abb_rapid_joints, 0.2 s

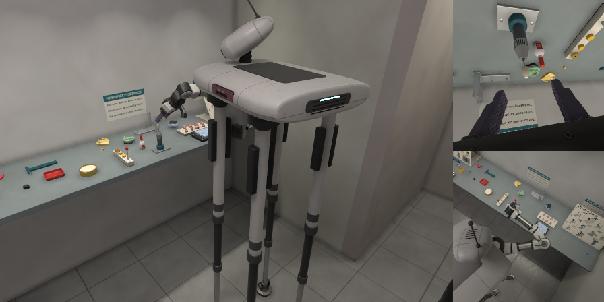R joints 43 92 -65 140 72 -85 63, 620 208 1046, 56 38 -73, -56 83 0, 64. Torso joints 602. Base. Camera -812 691 1595, 76 -47 -45, -52 -85 1
MoveAbsJ [43.1,91.9,-64.8,140.3,72.5,-85.3,63.1], vmax, fine, tool0;
g_MoveTo 64.0;
Set_torso [602.2];
Set_base [0.0,0.0,0.0];

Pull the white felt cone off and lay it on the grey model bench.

MoveAbsJ [43.2,91.4,-65.9,140.4,71.4,-84.9,63.0], vmax, fine, tool0;
g_MoveTo 30.1;
Set_base [0.0,-0.2,0.0];
